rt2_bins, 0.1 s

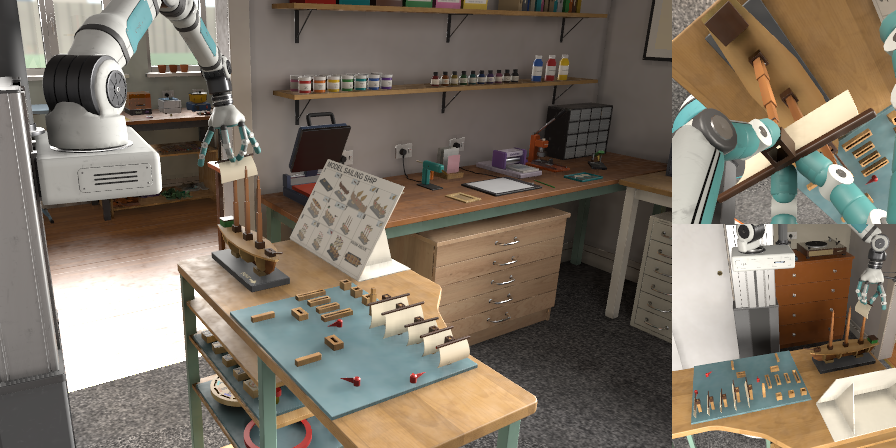R 478 489 330, 13 -13 -98, 9 -99 14, 18, tips 0 -18 147, 89 -29 145, 9 13 146, -9 13 146, -91 -29 145. Base. Camera -27 -1207 703, 42 85 -31, 90 -44 2

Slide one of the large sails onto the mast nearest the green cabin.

0 128 127 125 132 129 129 250 128 128 128 128 128 128 129 128 129 128 128 128 128 128 128 128 128 128
